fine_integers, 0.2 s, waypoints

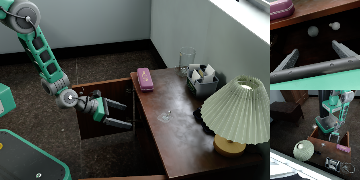R 535 -269 336, 61 -61 -50, -71 -70 0, 110. Camera -162 -774 1110, 67 44 -59, 54 -84 -1
53539,-26923,33621,22472,-9383,12937,10976

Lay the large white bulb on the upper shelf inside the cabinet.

53487,-26803,33745,22420,-9390,12972,10976
